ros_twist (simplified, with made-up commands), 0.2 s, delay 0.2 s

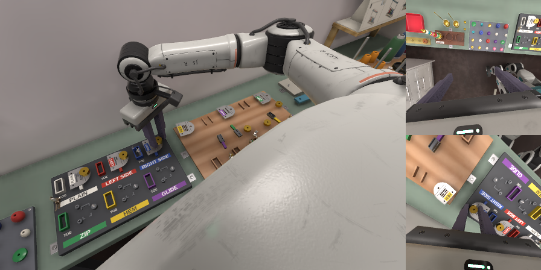R 482 -188 33, 1 0 -100, -27 96 0, 30. L 357 421 304, 0 0 -100, 0 -100 0, 128. Base. Head -42 52. Camera 126 -50 511, 46 -41 -79, -67 -74 0

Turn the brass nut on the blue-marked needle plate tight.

right_twist: {linear: {x: 0.003, y: 0.000, z: -0.002}, angular: {x: 0.00, y: 0.00, z: 0.13}}
right_gripper: {position: 0.025}
left_twist: {linear: {x: 0.000, y: 0.000, z: 0.000}, angular: {x: 0.00, y: 0.00, z: 0.00}}
left_gripper: {position: 0.128}
cmd_vel: {linear: {x: 0.000, y: 0.000}, angular: {z: 0.00}}
head: {pan: 0.00, tilt: 0.00}
